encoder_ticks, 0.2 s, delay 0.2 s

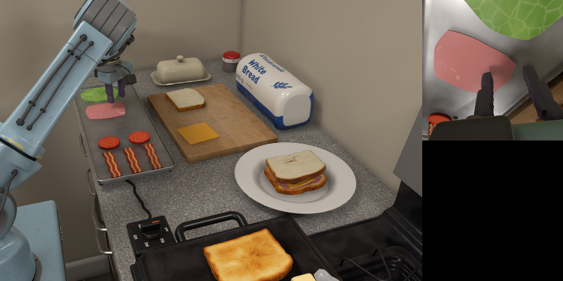R joints -29 52 51 84 -64 77 -64, 374 490 47, -2 0 -100, 77 64 -1, 37. Torso joints 525. Base. Camera 226 -695 626, 30 80 -52, 94 -35 1
1723,2641,2633,3006,1325,2919,1324,37,525,0,0,2048

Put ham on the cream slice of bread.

1723,2644,2631,3008,1324,2912,1334,37,525,0,0,2048
